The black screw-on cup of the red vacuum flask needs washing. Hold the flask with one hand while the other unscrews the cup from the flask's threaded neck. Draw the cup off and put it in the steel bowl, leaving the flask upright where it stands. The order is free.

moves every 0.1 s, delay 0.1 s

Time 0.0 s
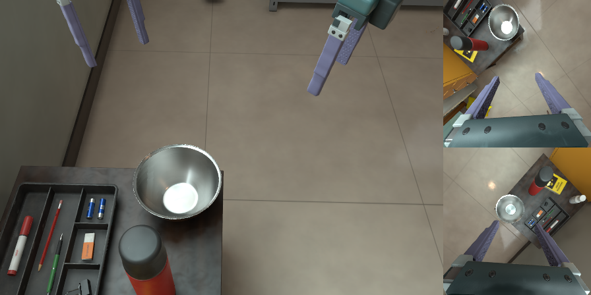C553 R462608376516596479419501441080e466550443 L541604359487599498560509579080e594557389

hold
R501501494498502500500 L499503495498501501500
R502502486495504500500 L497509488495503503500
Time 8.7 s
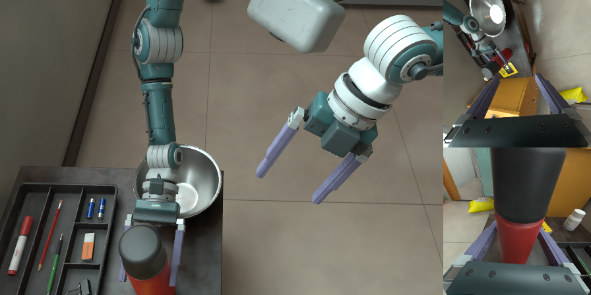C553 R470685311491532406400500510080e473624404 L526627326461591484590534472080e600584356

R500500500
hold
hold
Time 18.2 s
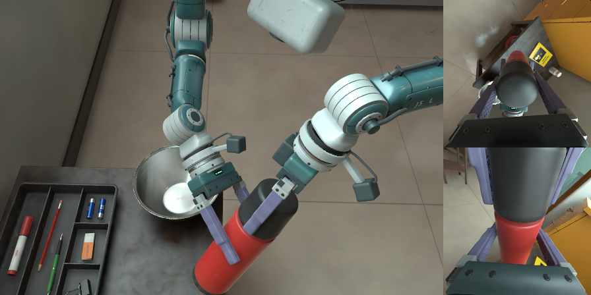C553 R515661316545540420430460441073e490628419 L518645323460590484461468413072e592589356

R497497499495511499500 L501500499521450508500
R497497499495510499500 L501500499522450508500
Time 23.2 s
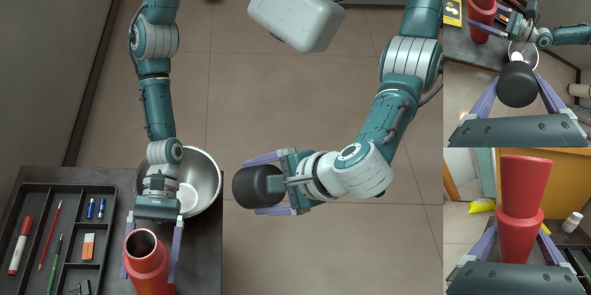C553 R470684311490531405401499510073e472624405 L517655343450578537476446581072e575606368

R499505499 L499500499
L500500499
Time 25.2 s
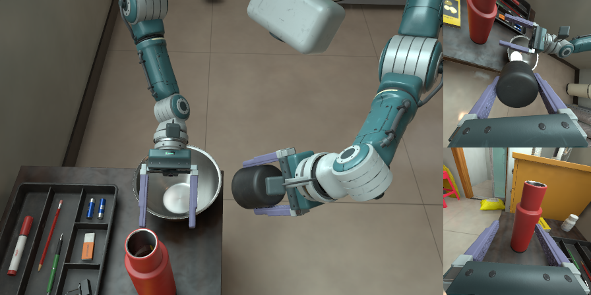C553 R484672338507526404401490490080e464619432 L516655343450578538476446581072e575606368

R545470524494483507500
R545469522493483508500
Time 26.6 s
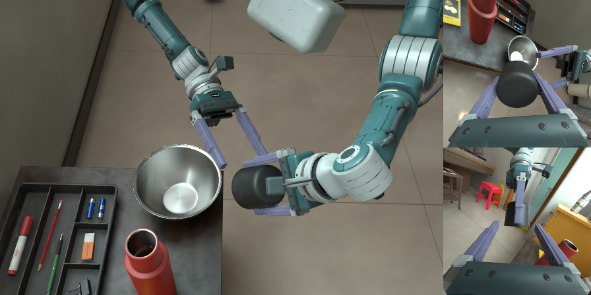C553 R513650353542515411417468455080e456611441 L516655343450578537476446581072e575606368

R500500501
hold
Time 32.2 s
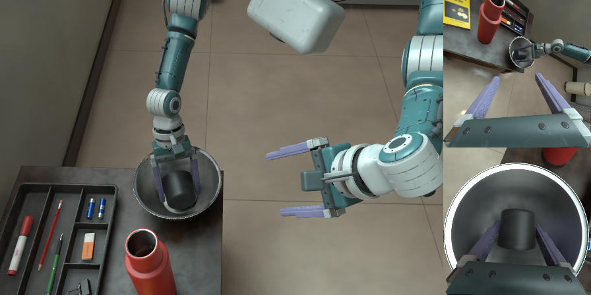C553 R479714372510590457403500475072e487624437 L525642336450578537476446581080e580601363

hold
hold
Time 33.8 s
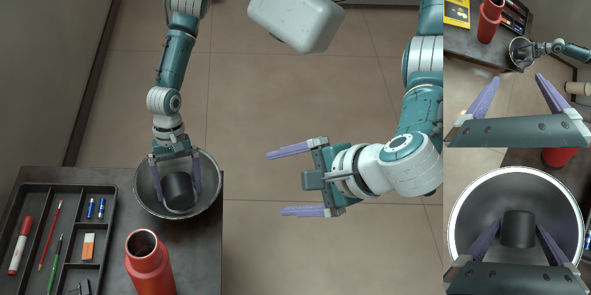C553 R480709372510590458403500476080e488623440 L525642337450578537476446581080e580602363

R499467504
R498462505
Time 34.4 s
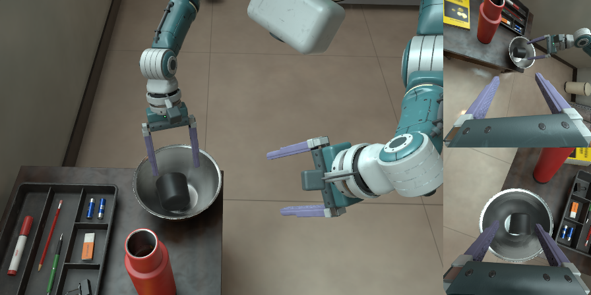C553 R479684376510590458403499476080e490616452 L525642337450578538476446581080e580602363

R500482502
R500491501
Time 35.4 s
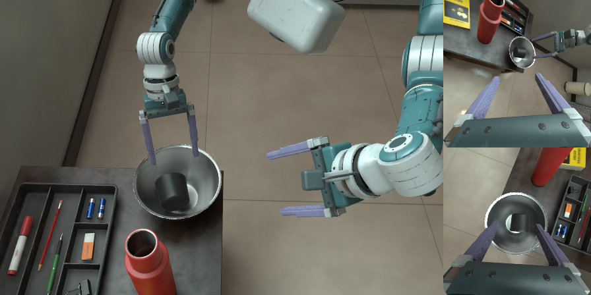C553 R479681376510590458403500476080e489614453 L525642337450578537476446581080e580602363

hold
hold
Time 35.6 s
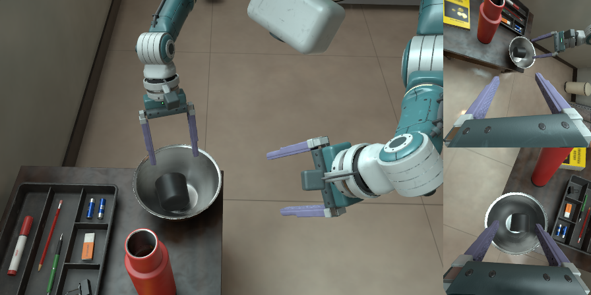C553 R479681376510590458403500476080e489614453 L525642337450578537476446581080e580602363

hold
hold
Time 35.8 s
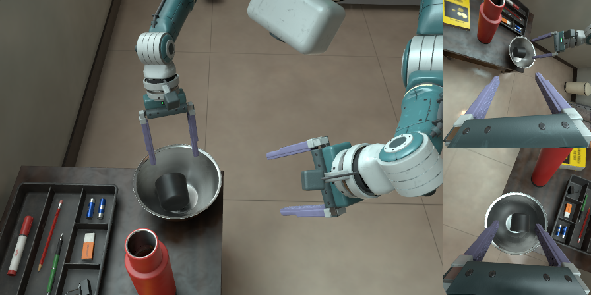C553 R479681376510590458403500476080e489614453 L525642337450578537476446581080e580602363

hold
hold
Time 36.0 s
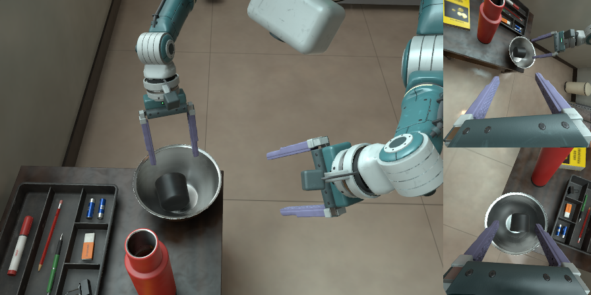C553 R479681376510590458403500476080e489614453 L525642337450578537476446581080e580602363

hold
hold
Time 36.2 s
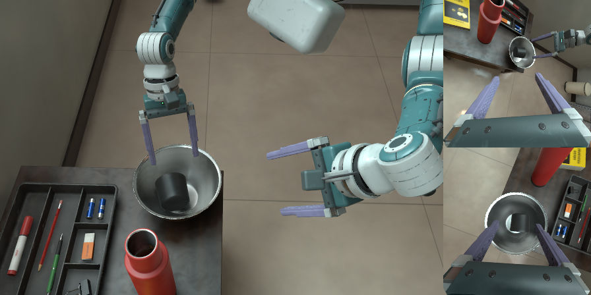C553 R479681376510590458403500476080e489614453 L525642337450578537476446581080e580602363

done
